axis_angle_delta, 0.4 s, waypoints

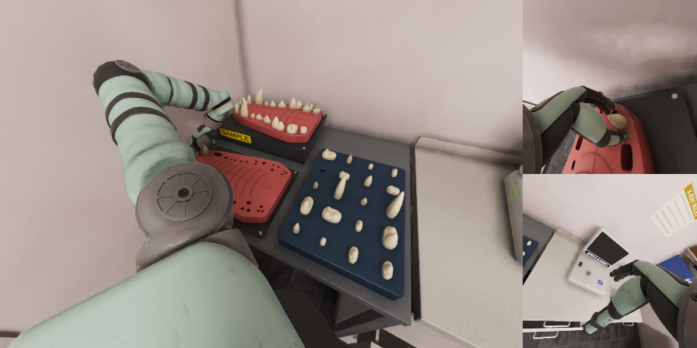R 430 -171 489, 0 0 -100, 100 0 0, 81, tips 13 -10 103, 18 89 104, 3 90 105. L 164 696 34, 0 0 -100, 94 -35 0, 41, tips 13 -13 104, 20 -67 105, 6 -67 105. Base. Head 58 44. Camera 68 73 468, 33 62 -71, 85 -52 -5

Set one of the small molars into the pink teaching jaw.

right position: 0.0 -0.1 0.0; rotation: 0.96 0.23 0.19 0.2
left position: 2.9 -2.9 3.0; gripper: 4.4; thumb: -0.1 0.2 0.1; index: 0.0 -0.2 0.0; middle: 0.0 -0.1 0.0
base: 0.0 0.0 0.0
